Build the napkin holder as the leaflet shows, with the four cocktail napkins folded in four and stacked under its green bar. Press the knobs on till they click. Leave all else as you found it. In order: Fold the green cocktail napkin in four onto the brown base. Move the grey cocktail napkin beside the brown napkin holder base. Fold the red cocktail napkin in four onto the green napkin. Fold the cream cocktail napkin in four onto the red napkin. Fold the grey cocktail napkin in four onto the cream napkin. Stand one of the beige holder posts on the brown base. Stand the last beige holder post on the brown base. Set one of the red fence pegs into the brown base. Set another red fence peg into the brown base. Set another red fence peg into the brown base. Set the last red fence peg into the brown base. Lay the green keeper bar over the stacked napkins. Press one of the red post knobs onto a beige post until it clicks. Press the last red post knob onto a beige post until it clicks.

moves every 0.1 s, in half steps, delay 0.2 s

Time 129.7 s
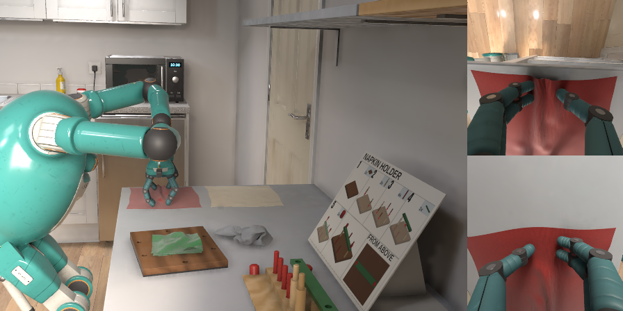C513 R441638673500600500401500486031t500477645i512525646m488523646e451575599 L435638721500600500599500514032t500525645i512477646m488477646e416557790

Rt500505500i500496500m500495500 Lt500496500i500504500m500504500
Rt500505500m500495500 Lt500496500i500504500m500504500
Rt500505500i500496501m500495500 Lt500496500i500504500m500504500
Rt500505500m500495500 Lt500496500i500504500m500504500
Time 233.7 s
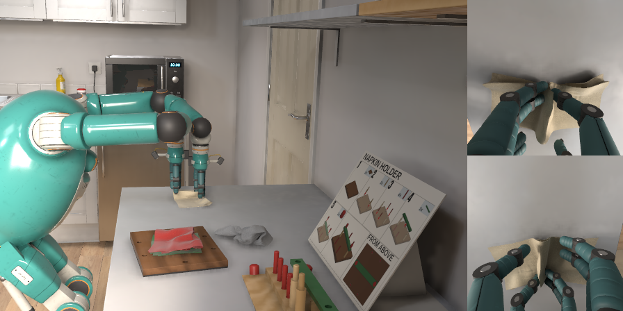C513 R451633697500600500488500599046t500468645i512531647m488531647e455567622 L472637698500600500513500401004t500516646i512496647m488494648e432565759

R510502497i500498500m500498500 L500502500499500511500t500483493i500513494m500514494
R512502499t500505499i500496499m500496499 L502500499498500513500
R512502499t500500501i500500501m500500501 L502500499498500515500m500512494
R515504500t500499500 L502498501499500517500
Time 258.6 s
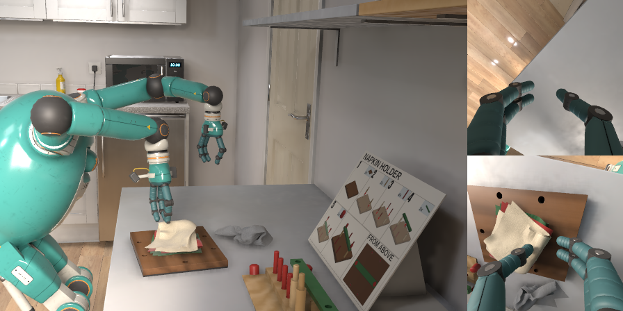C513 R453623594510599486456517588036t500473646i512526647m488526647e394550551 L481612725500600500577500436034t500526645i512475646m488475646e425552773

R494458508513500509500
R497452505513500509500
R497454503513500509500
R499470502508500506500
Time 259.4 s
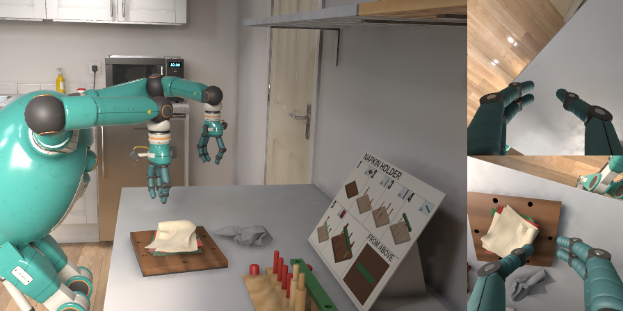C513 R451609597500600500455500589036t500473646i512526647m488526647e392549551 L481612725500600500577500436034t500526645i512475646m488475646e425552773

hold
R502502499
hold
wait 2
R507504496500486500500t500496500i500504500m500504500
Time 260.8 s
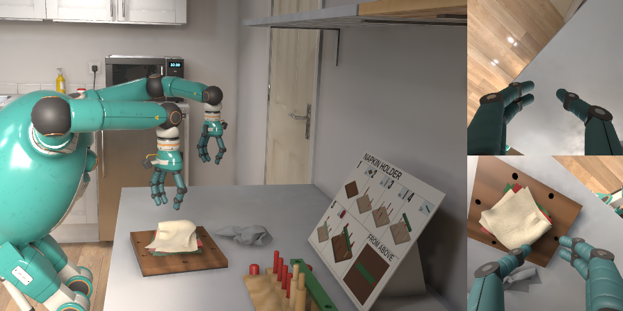C513 R458613593500600500423500564044t500469646i512530647m488530647e396550551 L481612725500600500577500436034t500526645i512475646m488475646e425552773

R520510490498466501500
R518510490500466500500
R518512490500468500500
R516518489500468500500
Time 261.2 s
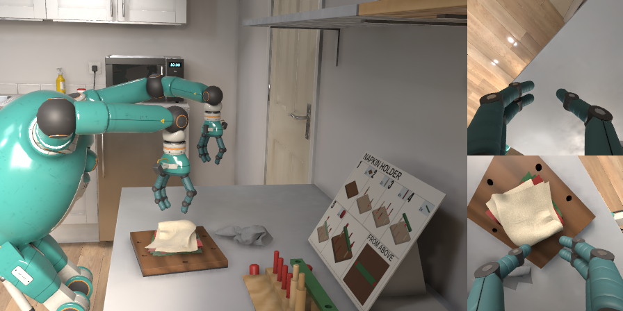C513 R462615591500600500411500545044t500469646i512530647m488530647e398551552 L481612725500600500577500436034t500526645i512475646m488475646e425552773

R511524488500468500500
R507528489500470500500
R508528491499472498500
R505524494499482498500
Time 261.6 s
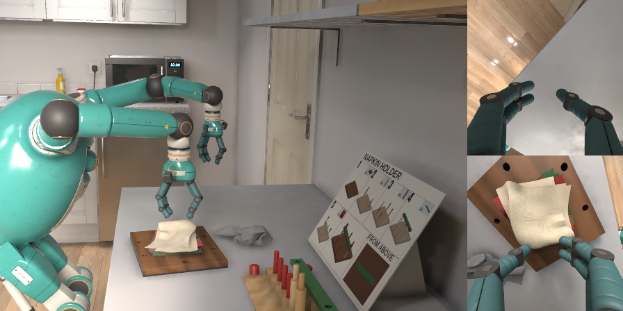C513 R465620589499600500402499519044t500469646i512530647m488530647e400552552 L481612725500600500577500436034t500526645i512475646m488475646e425552773

R501522498500494500500
R500520500
R500520500
R500520500
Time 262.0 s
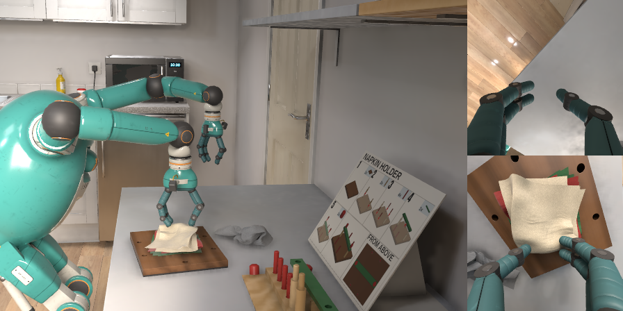C513 R465625588500600500401500512044t500469646i512530647m488530647e401553552 L481612725500600500577500436034t500526645i512475646m488475646e425552773

R500520500
R500520500
R500520500
hold
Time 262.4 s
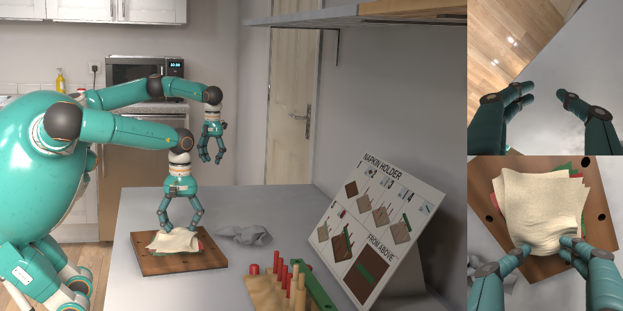C513 R465629588500600500401500512044t500469646i512530647m488530647e401553552 L481612725500600500577500436034t500526645i512475646m488475646e425552773

R498506501
hold
hold
hold
R499484498t500505500i500495500m500495500 Lt500495500i500505500m500504500
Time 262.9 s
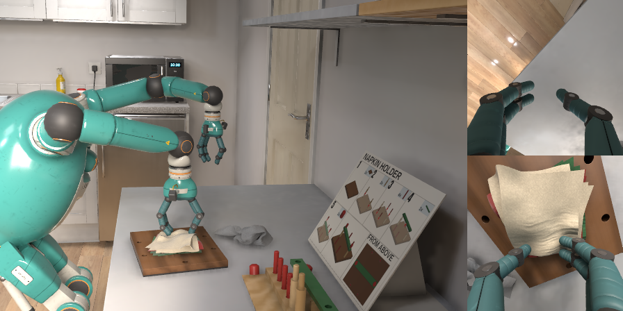C513 R465631588500600500401500512044t500469645i512530647m488530647e402554552 L481612725500600500577500436034t500526645i512475646m488475646e425552773

R500466500
R502456508t500505500i500495500m500495500 Lm500504500
R505456517t500505500i500495500m500495500 L499500498500498500500t500497499i500502499
R510460535500502500500t500506499i500495499m500495499 L498502499500488500500t500499500i500501500
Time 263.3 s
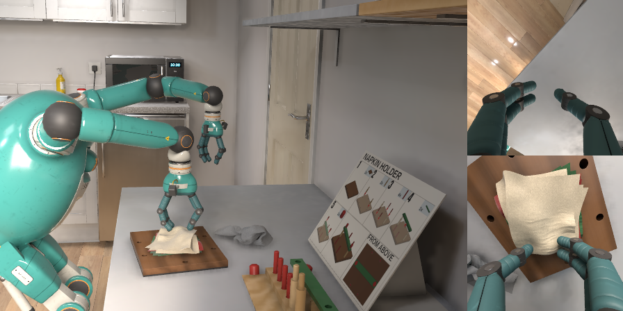C513 R465626588500600500401500512036t500473645i512526647m488526647e401553552 L481612725500600500577500436027t500522645i512479646m488478646e425552773

R517464549500504500500t500513496i500490497m500490497 L497504497500476500500t500495498i500504499m500503499
R520468561500506500500t500503499i500498499m500497499 L497504497500470500500t500491497i500507498m500507498
R520470569500506500500t500497501i500502501m500502501 L496504495500468500500t500501501i500499501m500500501
R522472575500504500500e557502531 L494504495500468500500i500497501m500498501
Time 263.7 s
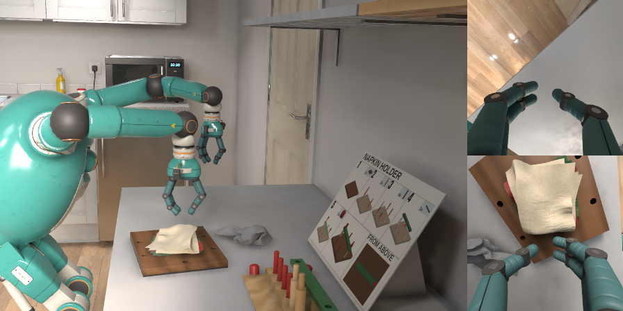C513 R468618597500600500401500514018t500483643i512518645m488518645e405553554 L481613725500600500584500446020t500518644i512482646m488481646e425552773

R525478578500504500500i500502501 L494504495500470500500
R531486583 L497502497500474500500
R533496584 L497502497500480500500t500501500
R536502587 L497502497500482500500
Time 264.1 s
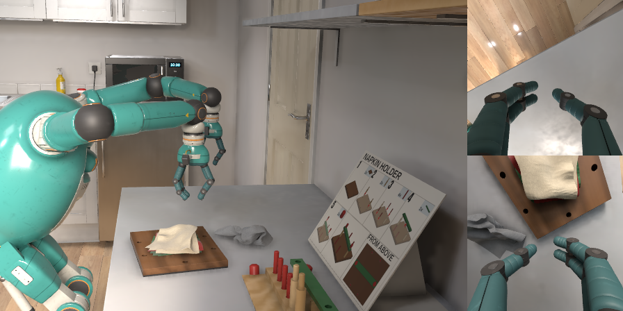C513 R474612615500600500401500517026t500478645i512521646m488521647e421555562 L480613723500600500595500468023t500520646i512481646m488480646e425551773

R537506591 L497502497500482500500
R536508592 L495502497500482500500
R537506591 L495502497500482500500
R537506591e554506576 L497502497500482500500
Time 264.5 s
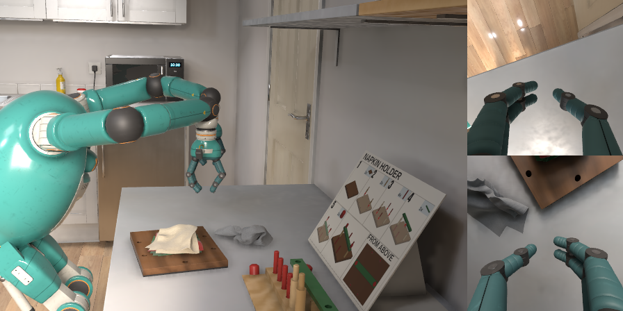C513 R482613634500600499401500517026t500478645i512521646m488521647e436558575 L479614723500600500598500481023t500521645i512480646m488480646e425551773

R537506591e549504579 L497502497500482500500
R537508589e543506581 L495502497500482500500
R537508589e538506585 L495502497500480500500
R537506591 L497502497500480500500
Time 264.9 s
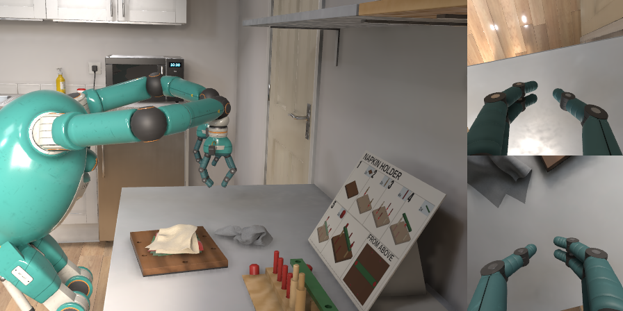C513 R490614654500600499401500517026t500478645i512521646m488521647e447560593 L478614722500600500600500495023t500521645i512480646m488480646e425550773

R537506591 L497500497500482500500
R537506591 L497502497500482500500
R535506583 L497502497499484498500
R522504552 L498500499499490498500
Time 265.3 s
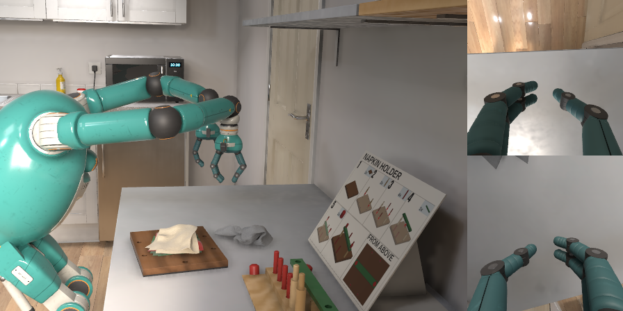C513 R498616674499600499401500517026t500478645i512521646m488521647e454562614 L477615721500600500600500510023t500521645i512480646m488480646e425550773

R508502519 L498498501500496500500
hold
hold
hold
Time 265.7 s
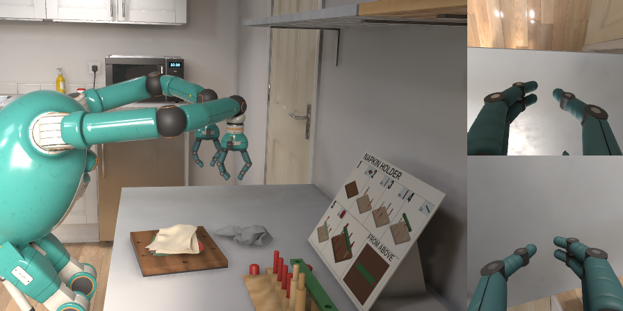C513 R501616681500600499401500517026t500478645i512521646m488521647e454563622 L477615721500600500599500514023t500521645i512480646m488480646e424550773

B500497500
B500493500
B500488500
L501500498 B500484500
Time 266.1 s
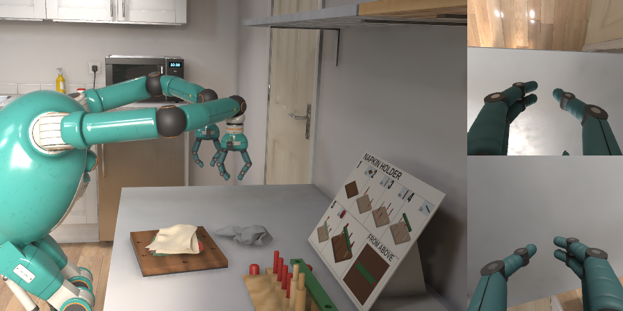C513 R501616679500600499401500517026t500478645i512521646m488521647e455563621 L477615720500600500599500514023t500521645i512480646m488480646e425550772

B500480500
B500476500
B500472500
B500469500
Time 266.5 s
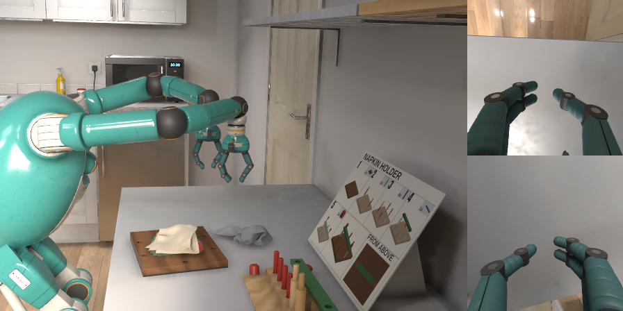C513 R503616671500600499401500517026t500478645i512521646m488521647e456563612 L479615712500600500599500514023t500521645i512480646m488480646e426550763

B500466500
B500464500
B500463500
B500463500
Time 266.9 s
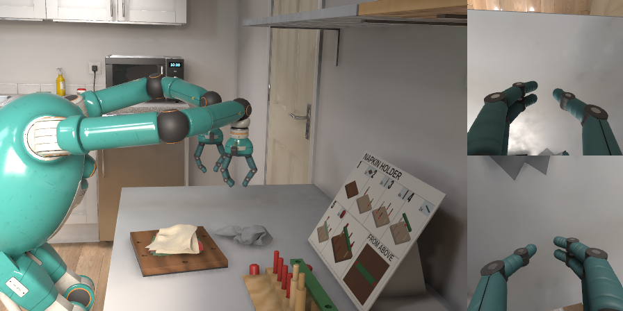C513 R505616657500600500401500517026t500478645i512521646m488521647e459563598 L481615698500600500599500514023t500521645i512480646m488480646e429550749

B500463500
B500463500
B500464500
B500466500
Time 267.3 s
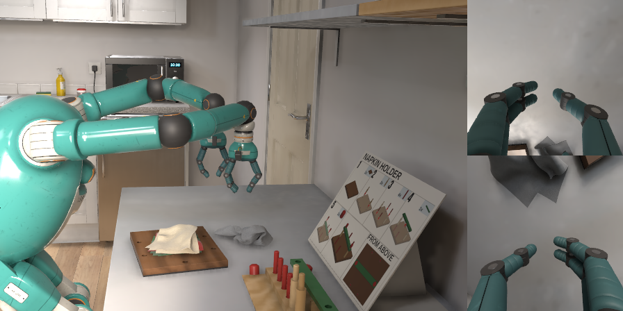C513 R508616643500600500401500517026t500478645i512521646m488521647e461563586 L484615684500600500599500514023t500521645i512480646m488480646e431550737

B500469500
B500471500
B500474500
B500478500
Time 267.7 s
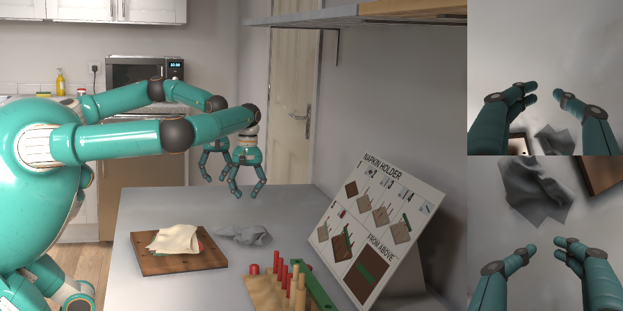C513 R511616627500600500401500517026t500478645i512521646m488521647e464563569 L486615668500600500599500514023t500521645i512480646m488480646e434550720

B500483500
B500488500
B500492500
hold
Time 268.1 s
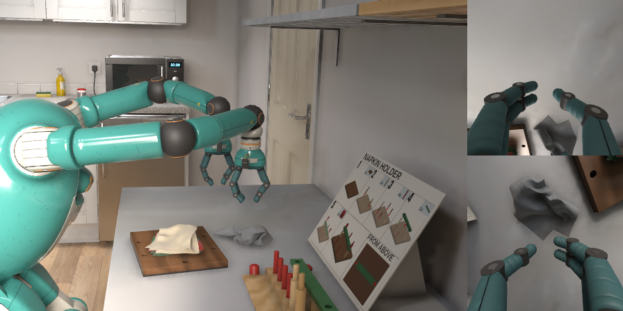C513 R512616619500600500401500517026t500478645i512521646m488521647e465563561 L488615660500600500599500514023t500521645i512480646m488480646e435550712

hold
hold
hold
hold
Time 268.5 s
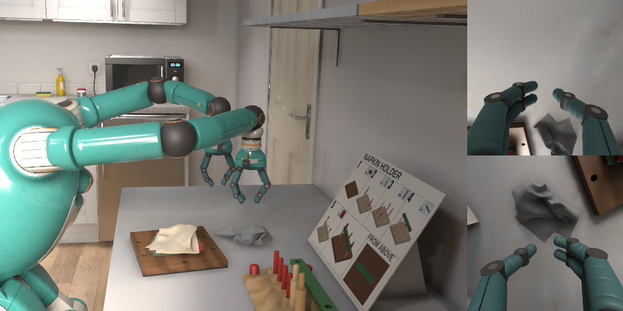C513 R512616619500600500401500517026t500478645i512521646m488521647e466563560 L488615659500600500599500514023t500521645i512480646m488480646e436550711

hold
hold
hold
R502524499
R502548501
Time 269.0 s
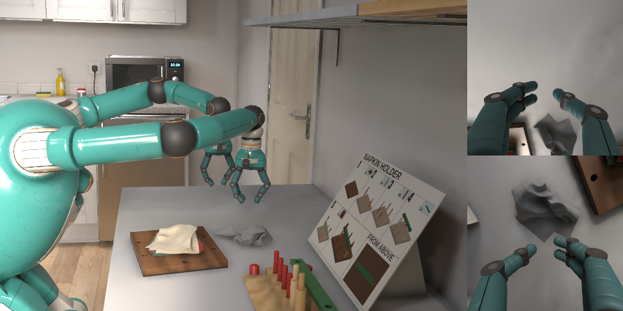C513 R512616619500600500401500517026t500478645i512521646m488521647e466563560 L488615659500600500599500514023t500521645i512480646m488480646e436550711

R502560501
R504556501
R504546499
R500538500
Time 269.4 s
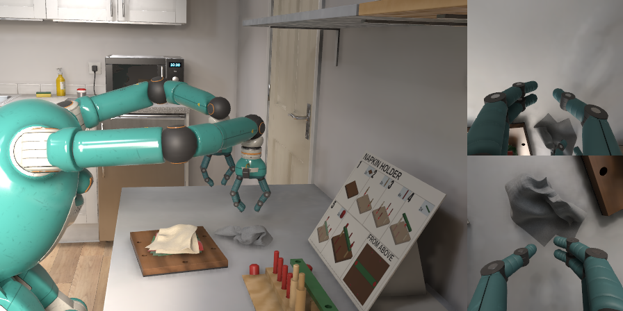C513 R513626619500600500401500517026t500478645i512521646m488521647e466569560 L488615659500600500599500514023t500521645i512480646m488480646e436550711

R500534500
R500532500
R500518500
hold
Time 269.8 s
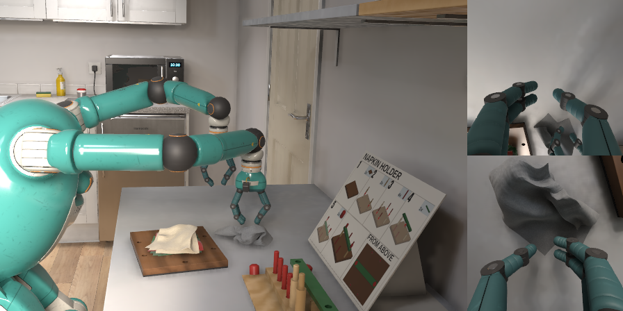C513 R513634619500600500401500517026t500478645i512521646m488521647e466573560 L488615659500600500599500514023t500521645i512480646m488480646e436550711

R500500500
hold
hold
R500504500
R500508500
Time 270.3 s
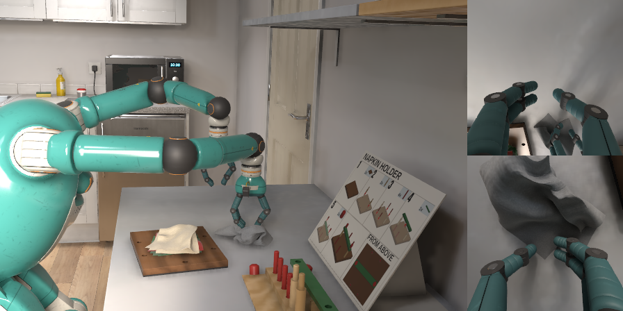C513 R513636619500600500401500517026t500478645i512521646m488521647e466573560 L488615659500600500599500514023t500521645i512480646m488480646e436550711

R500510500
R500510500
R500508500
R500506500
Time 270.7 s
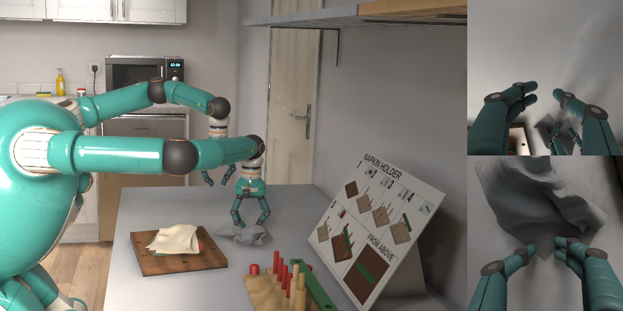C513 R513638619500600500401500517026t500478645i512521646m488521647e466574560 L488615659500600500599500514023t500521645i512480646m488480646e436550711

R500506500
R500506500
Ri500501501
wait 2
Rt500504500i500497501m500495500
Ri500496501
Rt500504500m500495500
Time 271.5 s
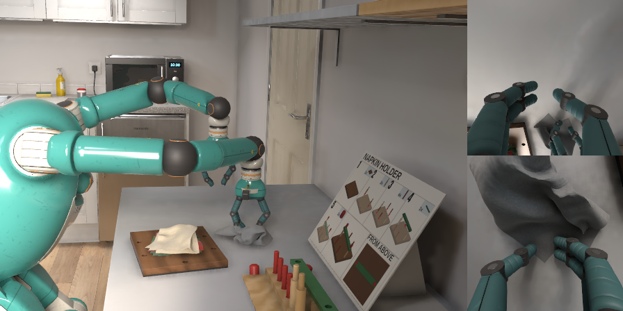C513 R513638619500600500401500517026t500478645i512521646m488521647e466575561 L488615659500600500599500514023t500521645i512480646m488480646e436550711

Rt500504500i500496500m500495500
Rt500504500i500496500m500495500
Rt500504500i500496500m500495500
Rt500504501i500496501m500495500
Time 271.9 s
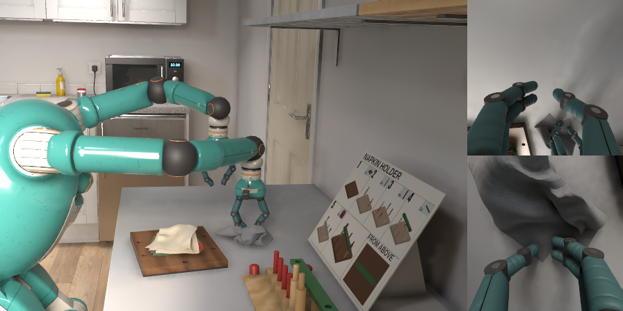C513 R513638619500600500401500517017t500483645i512517646m488516647e466575561 L488615659500600500599500514023t500521645i512480646m488480646e436550711

Rt500504501i500497501m500495500
Rt500505500i500496501m500495500
Rt500506500i500495500m500494500
Rt500506500i500495500m500494500
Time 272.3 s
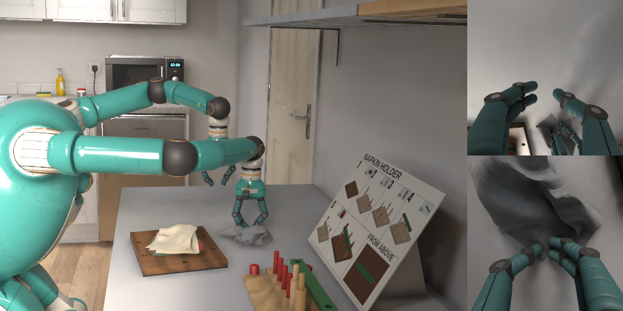C513 R513638619500600500401500517007t500487646i512512646m488510647e466575561 L488615659500600500599500514023t500521645i512480646m488480646e436550711

Rt500505500i500495500m500494500
Rt500505500i500495500m500494499
Rt500505500i500495500
Rt500501499i500495500m500496499
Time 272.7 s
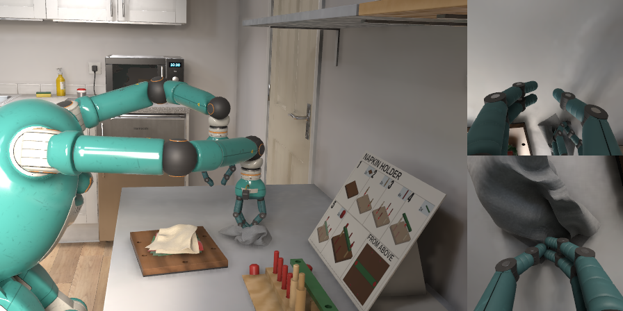C513 R513638619500600500401500517000t500494646i512507646m488505647e466575561 L488615659500600500599500514023t500521645i512480646m488480646e436550711

Rt500503499i500499500
Rt500509496i500495498m500492497
Rt500514493i500491495m500489494
Rt500517491i500489494m500487493
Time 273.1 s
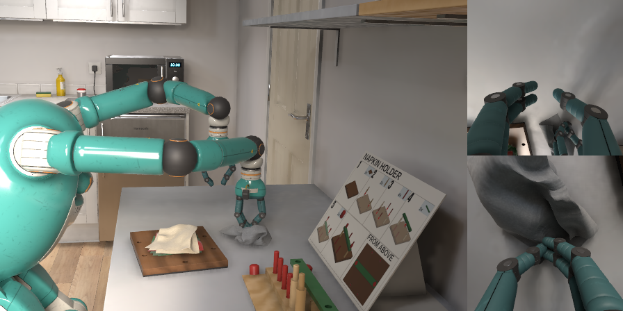C513 R513638619500600500401500517000t500495646i512504647m488503648e466575560 L488615659500600500599500514023t500521645i512480646m488480646e436550711

hold
Rt500513493
hold
hold
